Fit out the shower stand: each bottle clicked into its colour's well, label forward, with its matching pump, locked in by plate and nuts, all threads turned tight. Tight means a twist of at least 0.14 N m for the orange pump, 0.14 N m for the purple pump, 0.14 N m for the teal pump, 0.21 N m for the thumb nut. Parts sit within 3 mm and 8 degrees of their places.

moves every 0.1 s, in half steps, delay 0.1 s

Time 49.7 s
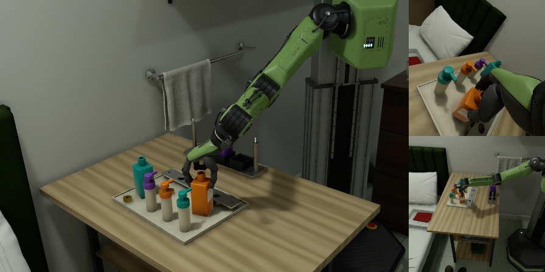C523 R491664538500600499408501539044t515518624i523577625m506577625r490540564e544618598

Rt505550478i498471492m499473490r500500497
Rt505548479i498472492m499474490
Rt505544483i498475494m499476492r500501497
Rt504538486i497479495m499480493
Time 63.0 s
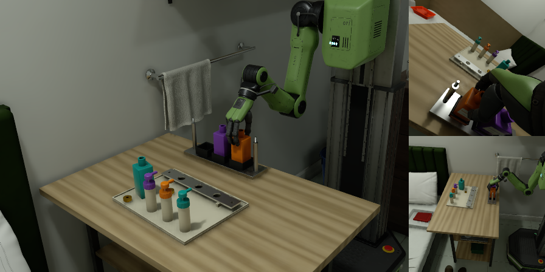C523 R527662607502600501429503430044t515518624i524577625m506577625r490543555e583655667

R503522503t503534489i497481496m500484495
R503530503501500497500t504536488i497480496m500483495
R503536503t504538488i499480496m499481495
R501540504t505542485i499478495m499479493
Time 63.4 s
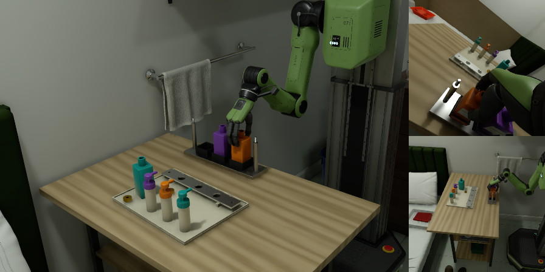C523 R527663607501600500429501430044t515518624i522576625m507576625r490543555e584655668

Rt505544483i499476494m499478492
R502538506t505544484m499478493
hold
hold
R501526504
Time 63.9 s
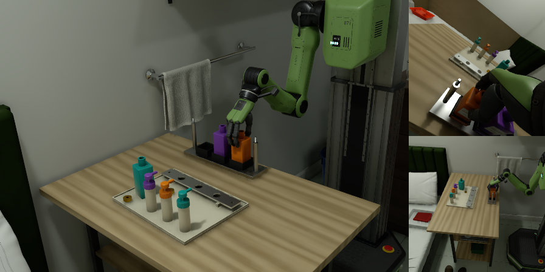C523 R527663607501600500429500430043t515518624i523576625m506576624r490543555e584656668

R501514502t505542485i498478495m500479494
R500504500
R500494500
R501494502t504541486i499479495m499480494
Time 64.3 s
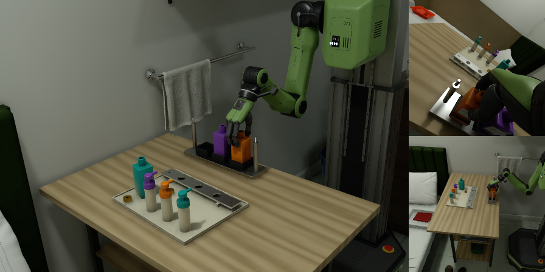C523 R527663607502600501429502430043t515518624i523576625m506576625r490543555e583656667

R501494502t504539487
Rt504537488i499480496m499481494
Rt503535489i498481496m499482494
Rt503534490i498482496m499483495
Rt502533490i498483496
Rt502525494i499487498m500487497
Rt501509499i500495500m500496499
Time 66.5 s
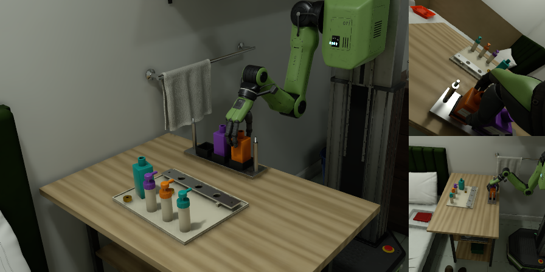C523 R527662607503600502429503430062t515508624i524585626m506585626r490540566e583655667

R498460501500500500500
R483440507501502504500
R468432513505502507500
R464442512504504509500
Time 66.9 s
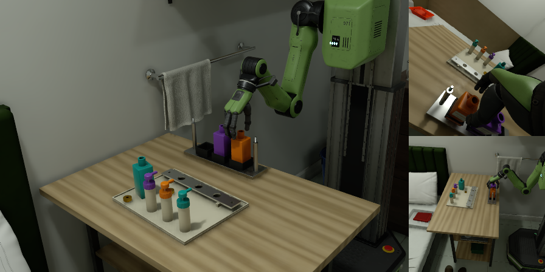C523 R525653608501600502428502430062t515508624i524585626m506585626r490540566e578654664

R470460506
R484480502500502504500
R494492500
hold
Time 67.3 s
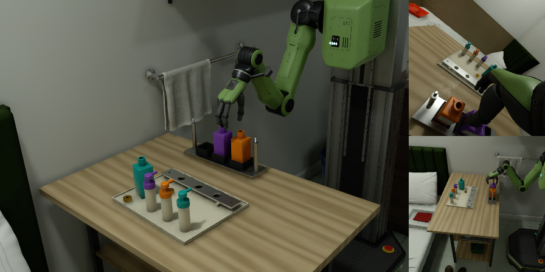C523 R520645609497600503427500432062t515508624i524585626m506585626r490540566e570650661

hold
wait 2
R500502500
hold
hold
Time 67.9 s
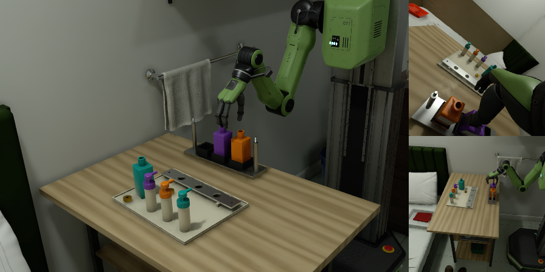C523 R519646609497600503427500432062t515508624i524585626m506585626r490540566e570650662

hold
B500500504
B500500515
B500500531
R501500497 B500500548
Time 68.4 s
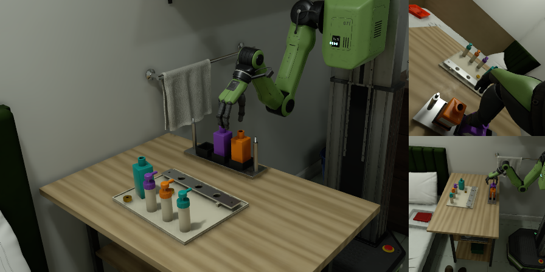C523 R521646606496600503429500430062t515508624i524585626m506585626r490540566e570650661

R502500495 B500500560
B500500569
B500500573
B500500574
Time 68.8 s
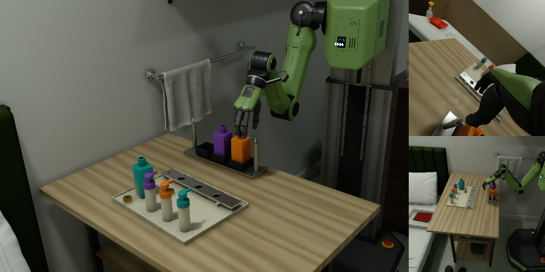C523 R533646586496600502442500418062t515508624i524585626m506585626r490540566e572650649

B500500570
B500500562
B500500549
B500500535
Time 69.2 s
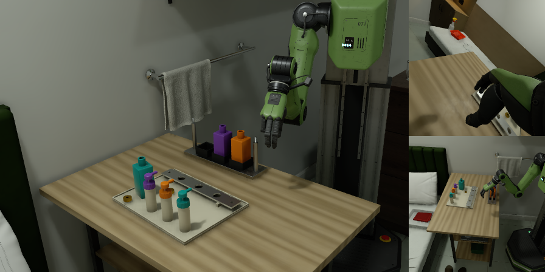C523 R551646566496600502459500409062t515508624i524585626m506585626r490540566e576650636

R499500503 B500500519
hold
hold
hold
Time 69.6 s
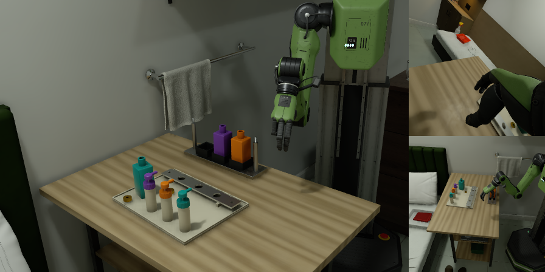C523 R556646562495600502464500407062t515508624i524585626m506585626r490540566e578650632

hold
R497500499
R480500497503502503500
R457502496507504508500
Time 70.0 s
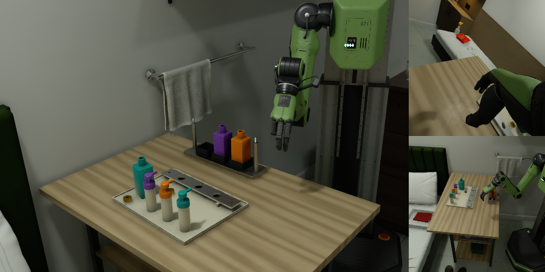C523 R555646562495600502463500407062t515508624i524585626m506585626r490540566e578650632

R428506492513508510500
R403506489516512513500
R386506490518516512500
R378506491518518512500
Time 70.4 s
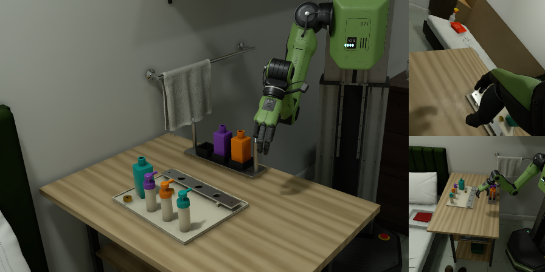C523 R539647561488599512457506410062t515508624i524585626m506585626r490540566e568647630

R374506492515520511500
R374504497512520508500
R374502499509522507500
R373502501505522507500
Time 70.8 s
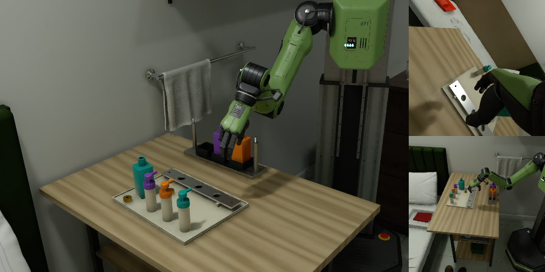C523 R513648560485596525444513418062t515508624i524585626m506585626r490540566e553638627

R372502504503522507500
R373502506500522506500
R374500507496522506500
R373500510492522507500
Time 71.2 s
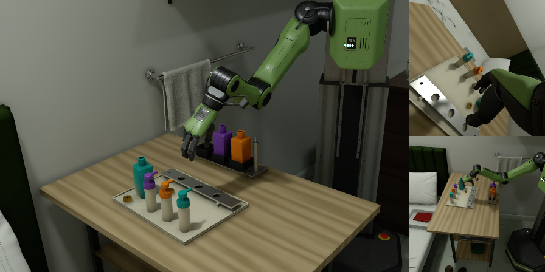C523 R487648561486595529431512428062t515508624i524585626m506585626r490540566e542628625

R374502514488522507500
R376504519486522508500
R385508525483522507500
R397510528481522506500
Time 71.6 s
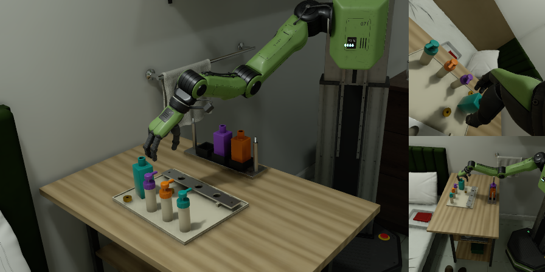C523 R461649564487596524420504440062t515508624i524585626m506585626r490540566e533616623

R424512526484520504500
R452510519488514503500
R478508509
R493502503496502501500
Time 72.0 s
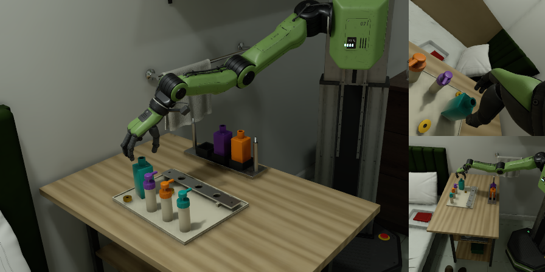C523 R447651569488598516413498450062t515508624i524585626m506585626r490540566e528607623

hold
hold
hold
hold
hold
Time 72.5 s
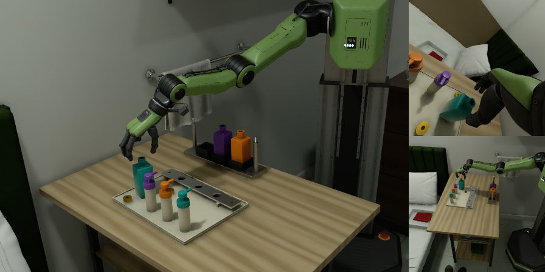C523 R446652569487598516413497451062t515508624i524585626m506585626r490540566e528607623

R502498499
hold
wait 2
R500508500
R500518500
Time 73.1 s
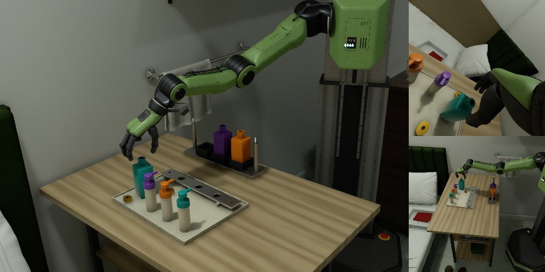C523 R447651569487598516413497451062t515508624i524585626m506585626r490540566e528607623

R500532500
R500542500497500499500
R500542500
R499536498497500499500
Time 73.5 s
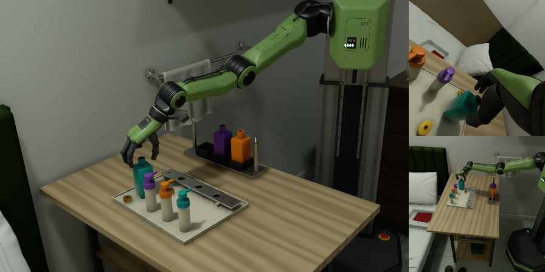C523 R447659569488598515413497451062t515508624i524585626m506585626r490540566e528607623

R499526498
R502518499
R502510499
R500504500500500500500
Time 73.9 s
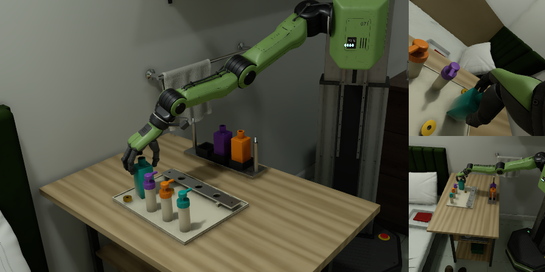C523 R447664569488598514413497450062t515508624i524585626m506585626r490540566e529607622

hold
hold
Rt500504500i500497500m500496500
Rt500512500i500489500m500488500
Rt500512500i500489500m500488500
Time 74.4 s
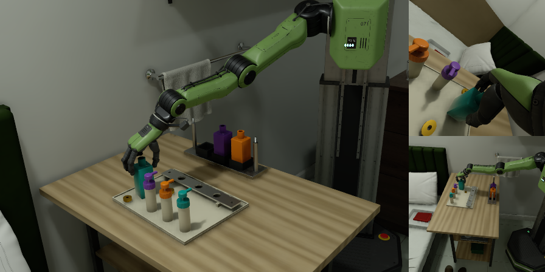C523 R446664569489598513413497450061t515509624i524585626m506585626r490540566e529606622

Rt500510500i500490500m500494500
Rt500507499i500496499m500495498
Rt502528493i499487497m500486495r500500498
Rt505546483i498477494m499477491r500500497
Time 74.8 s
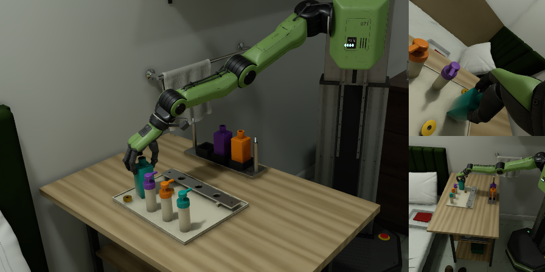C523 R446664569489598513413497450046t515515625i524576626m506577626r490540566e529606622

Rt506551478i497474492m499475490
Rt506551477i497472491m499472489r500500497
Rt505550479i497472492m499473490r500500497
Rt505546482i498474493m499475491
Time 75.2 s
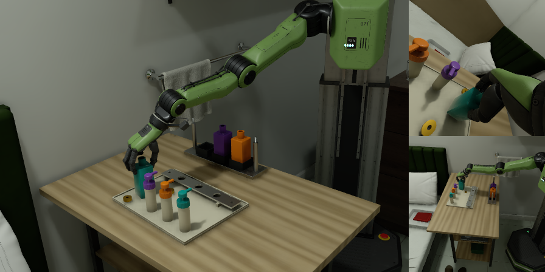C523 R446664569489598513413497450043t515518624i524576625m507576625r490540562e529606622

Rt504540486i498478495m498478493r500501497
Rt503534490i498482496m498482495
Rt502526494i498486498m499486497r500501497
R502494499t502520496i499489498m500488497r500501497e501498502
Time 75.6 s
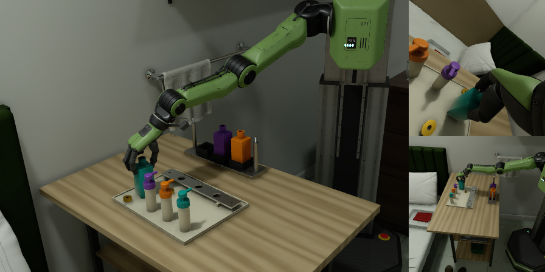C523 R446664569489598513413497450044t515517625i524576626m506576626r490541559e529606622

R502484499t501518496i499490498m500489497e501488502
R500470500r500501499e501472502
R500458500t502526494i499487497m499487496e501464502
R500448500t503537489i498482496m499481494e499462503
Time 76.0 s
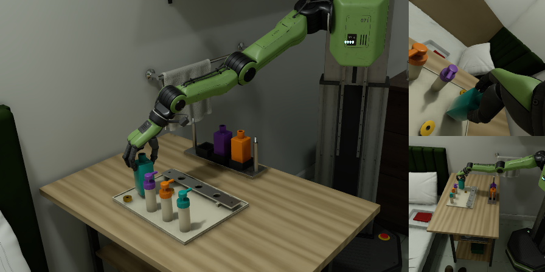C523 R446659569489598514413497450045t515516624i524575625m507576625r490542556e529604622

R500452500t505547482i498476493m499477491e501464502
R501460502t505548481m499476491e501464502
R503462501e501462502
R502456499t505546483i497476494e501458502
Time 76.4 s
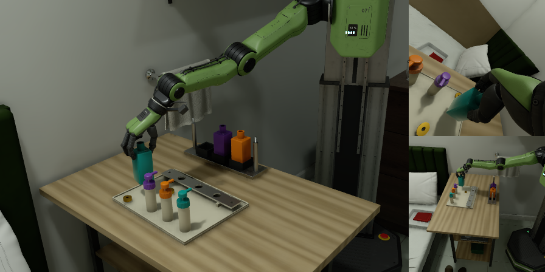C523 R446650569488598514413497451043t515517624i524575625m507575625r490543556e529596622

R502456499t504544484i497477494m499478492e500456500
R500456500t504541486i497479495m499479493e500456500
R500456500t503535489i498482496m499482494e500458500
R500458500t503533491i498484497m499484495e500460500
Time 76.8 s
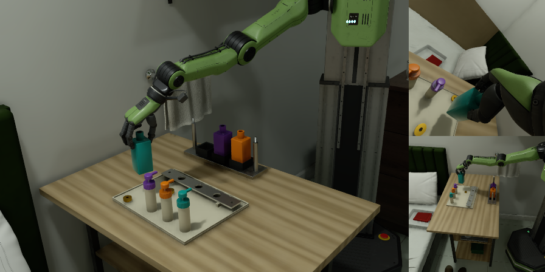C523 R447641569488598514413497451044t515516624i524575625m506575625r490543556e529587622

R500460500t502531492i499485497m499485496e500460500
R500460500t502529493e500462500
R500462500t502528493i499485497m500486496e501464502
R501464502i499486497e501464502
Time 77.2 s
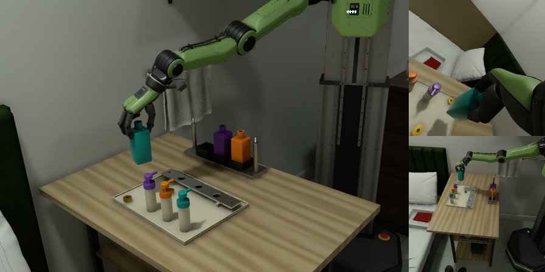C523 R446633569488598514413497451044t515516624i524575625m506575626r490543556e529579622

R501462502e501460502
R502458499t502533491i498483496m499483495e500458500
R502456499t503535490e500460500
R502458499i498482496e500460500
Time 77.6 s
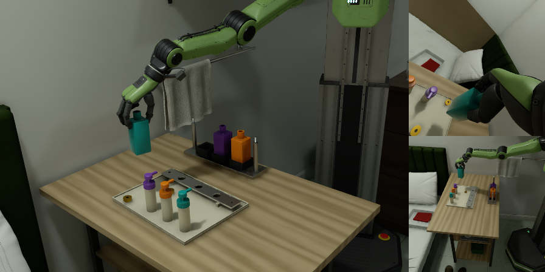C523 R446625569488598514413497451044t515516624i524575625m506575626r490543556e529570622

R500468500e500458500
R500480500e502466499
Re502482499
hold
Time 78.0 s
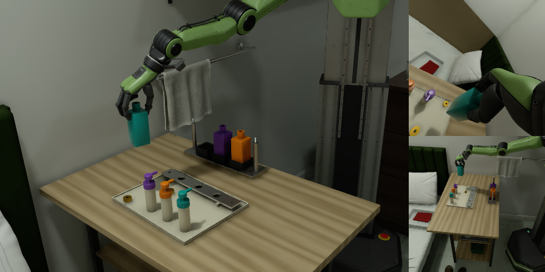C523 R447619569489598513413497450044t515516624i524575625m506575626r490543556e529562622

R500498500
hold
Rt502534490i498483496
Re500496500
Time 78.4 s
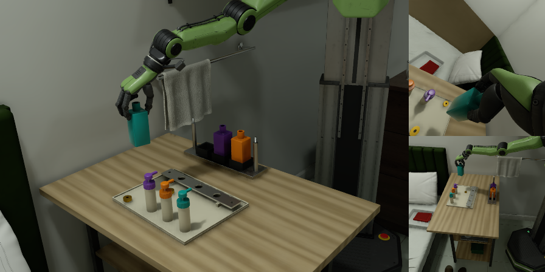C523 R446619569489598514413497450044t515516624i524575625m506575626r490543556e529562622

R500488500e500488500
R500476500e500476500
R502468499e501470502
R502476499e501476502
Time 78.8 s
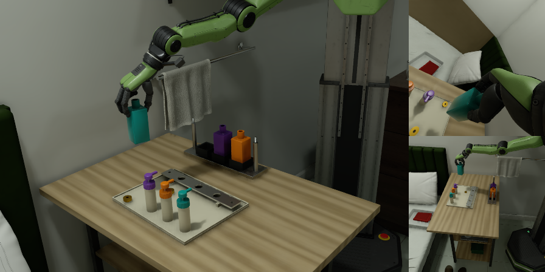C523 R446616569489598514413497450044t515516624i523575625m506575626r490543556e529560622

Re500490500
R500500500
hold
hold
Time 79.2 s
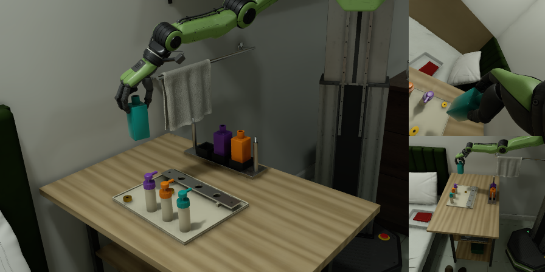C523 R447614569489598514413497450044t515516624i523575625m506575626r490543556e529557622

hold
R510508513501508497500
R518520529501518493500
R529538551502530488500
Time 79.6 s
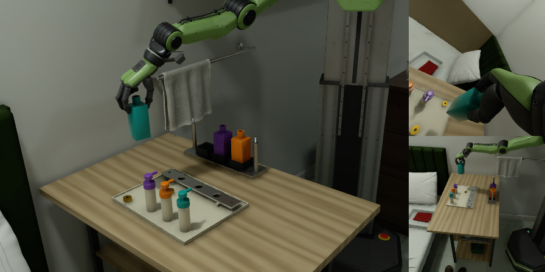C523 R448615570490598514411498453044t515516624i523575625m506575626r490543556e529558623

R538548569503540486500
R550556581503548486500
R556554585504552490500
R559554588503552492500
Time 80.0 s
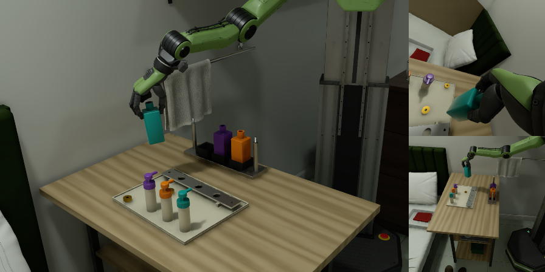C523 R457625585504599517402507482044t515516624i523575625m506575626r490543556e531570632

R562552590503554497500
R566550590504554499500
R567546587504552500500t502535490i499482496m500482494
R569544587506550504500
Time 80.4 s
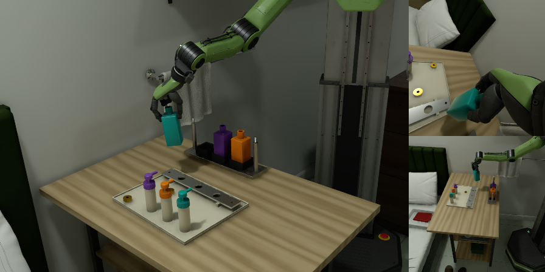C523 R470636603512598516402509519044t515516624i523575625m506575626r490543556e535582647

R570544588507548506500
R572544588507546508500
R573542585507542508500t502534491i498483497m500483495
R571538579506538509500
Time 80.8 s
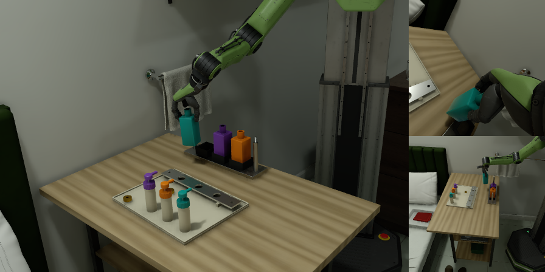C523 R485645621512598516414502551044t515516624i524575625m506575626r490543556e540589661

R563532572506534509500
R548524554505526507500t503532492i499484497m499484495
R534516536502516506500t503530492i499485496
R517508517501508502500t503529493i498486497m499485496
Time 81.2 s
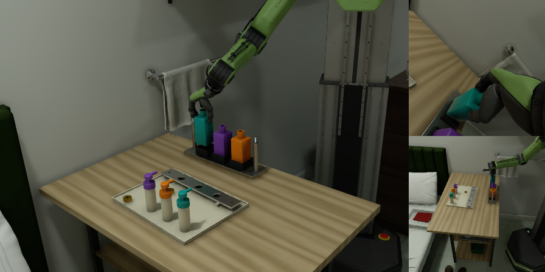C523 R496651634509598517427495568044t514516624i524575626m507575626r490543556e546593672

hold
hold
Rt503531492i499485497m499484495
R500500500
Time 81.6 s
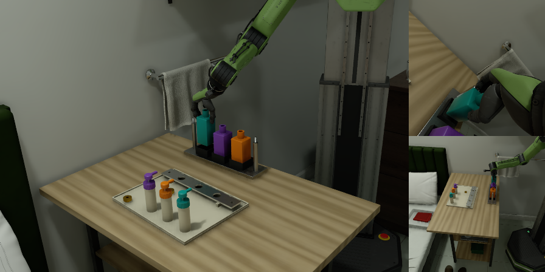C523 R498652636509598517428494570044t514516624i523575626m507575626r490543556e547593674

hold
hold
R500500500
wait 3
R500504500500504500500
R500510500498506501500t504531492i498485497
R500516500497506499500
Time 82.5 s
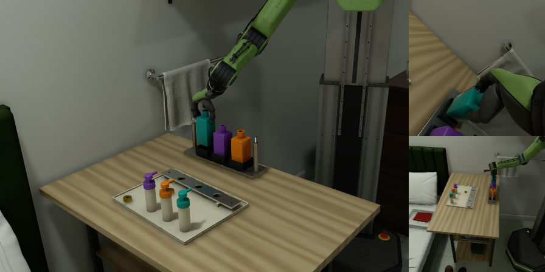C523 R498652636509598517429495570044t514516624i524575626m507575626r490543556e547593674

R500518500
R500516500
R500512500
R500506500
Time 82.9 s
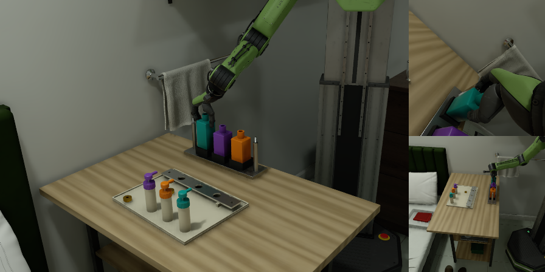C523 R497656636510598516431496572044t515516624i524575626m506575626r490543556e547594672

hold
hold
R500506500499498498500
R498512501499496498500
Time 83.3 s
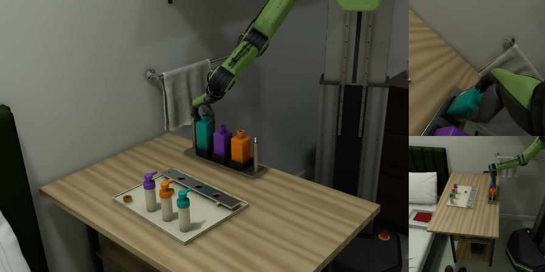C523 R497657636511598516431496572044t515516624i524575626m506575626r490543556e548594672

R499516503497496499500
R499518503497498499500
R501518502
R500516500
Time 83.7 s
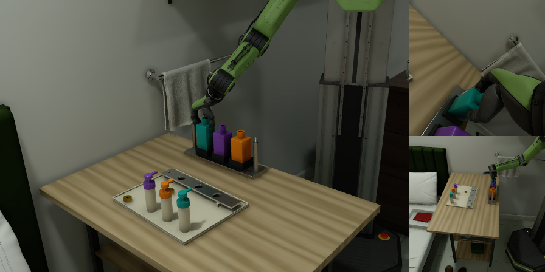C523 R497660636511598515429497571044t515516624i524575626m506575626r490543556e548594672

R501514502497500499500
R501516502
R503522503
R504528505499500496500t503533491i499484496
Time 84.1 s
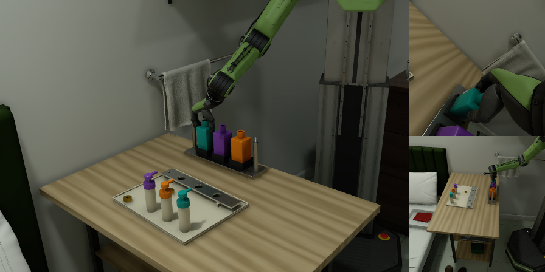C523 R497662636512598514429498571044t515516624i523575626m506575625r490543556e549595672

R502534506499500496500t503535490i499482496m500482495
R503538507t504539488i499480495m500481494
R503538507499500496500t504542486i498479495m500479493
Rm499479493
